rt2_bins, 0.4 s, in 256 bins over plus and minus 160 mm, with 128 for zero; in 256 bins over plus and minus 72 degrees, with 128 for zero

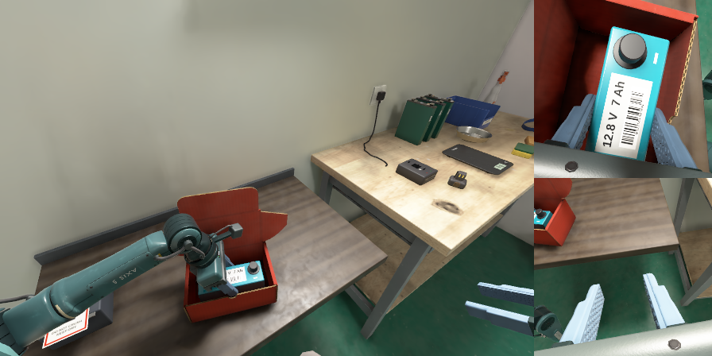R 360 -309 230, 53 53 -66, 71 -70 0, 45. L 408 159 75, 15 -34 -93, -92 -39 0, 58. Base. Head 10 36. Camera 116 15 616, 80 14 -59, 17 -99 0

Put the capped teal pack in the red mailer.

0 128 128 128 128 128 128 150 130 129 101 128 128 128 144 128 128 128 128 128
